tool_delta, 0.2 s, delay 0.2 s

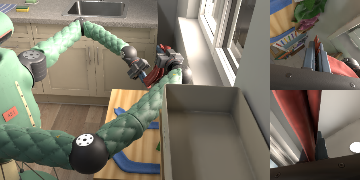R 127 549 1145, -34 -11 93, -93 -12 -36, 4. L 81 747 1157, 47 38 -80, 66 -75 3, 4. Camera 933, 1 56 83, 100 -3 0

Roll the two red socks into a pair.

R507489525502500506499 L502495482498505531496
